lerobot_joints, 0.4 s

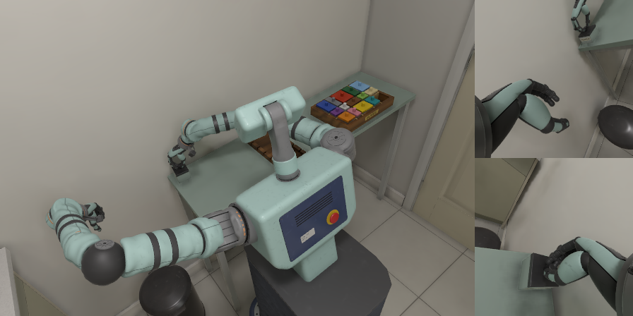R joints 105 17 -75 63 95 -62 39, 599 155 67, 0 0 -100, 65 76 0, 7, tips 13 31 103, 20 49 104, 5 51 104. L joints 51 124 -54 98 158 -52 -30, 457 512 142, 0 0 -100, -92 39 0, 35, tips 13 -15 104, 20 -63 105, 5 -64 105. Torso joints 153. Base. Camera -398 410 978, 65 -35 -68, -57 -81 -13
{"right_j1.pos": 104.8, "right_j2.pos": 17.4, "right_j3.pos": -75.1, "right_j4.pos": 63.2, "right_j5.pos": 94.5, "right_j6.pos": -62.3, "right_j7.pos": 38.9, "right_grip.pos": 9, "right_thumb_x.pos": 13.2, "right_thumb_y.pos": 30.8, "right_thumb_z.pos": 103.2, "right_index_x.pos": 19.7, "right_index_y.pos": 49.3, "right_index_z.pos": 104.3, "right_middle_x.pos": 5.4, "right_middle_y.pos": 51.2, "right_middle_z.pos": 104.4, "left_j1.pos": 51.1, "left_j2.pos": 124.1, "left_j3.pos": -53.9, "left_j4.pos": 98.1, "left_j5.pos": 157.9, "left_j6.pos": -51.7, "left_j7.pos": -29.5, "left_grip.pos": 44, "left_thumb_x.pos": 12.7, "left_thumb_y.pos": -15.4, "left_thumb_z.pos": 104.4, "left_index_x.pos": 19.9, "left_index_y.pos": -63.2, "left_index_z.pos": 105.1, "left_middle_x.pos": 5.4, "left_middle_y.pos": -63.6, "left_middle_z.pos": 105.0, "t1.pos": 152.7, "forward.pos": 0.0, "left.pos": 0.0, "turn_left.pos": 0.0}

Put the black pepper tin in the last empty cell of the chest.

{"right_j1.pos": 105.9, "right_j2.pos": 17.9, "right_j3.pos": -74.4, "right_j4.pos": 63.6, "right_j5.pos": 95.7, "right_j6.pos": -63.8, "right_j7.pos": 39.2, "right_grip.pos": 0, "right_thumb_x.pos": 14.2, "right_thumb_y.pos": 40.8, "right_thumb_z.pos": 100.2, "right_index_x.pos": 18.9, "right_index_y.pos": 44.6, "right_index_z.pos": 103.6, "right_middle_x.pos": 5.2, "right_middle_y.pos": 45.4, "right_middle_z.pos": 102.6, "left_j1.pos": 51.2, "left_j2.pos": 124.2, "left_j3.pos": -53.9, "left_j4.pos": 98.1, "left_j5.pos": 158.0, "left_j6.pos": -51.6, "left_j7.pos": -29.6, "left_grip.pos": 45, "left_thumb_x.pos": 12.8, "left_thumb_y.pos": -15.2, "left_thumb_z.pos": 104.9, "left_index_x.pos": 19.8, "left_index_y.pos": -62.8, "left_index_z.pos": 105.1, "left_middle_x.pos": 5.5, "left_middle_y.pos": -63.6, "left_middle_z.pos": 105.1, "t1.pos": 152.7, "forward.pos": 0.0, "left.pos": 0.1, "turn_left.pos": 0.0}
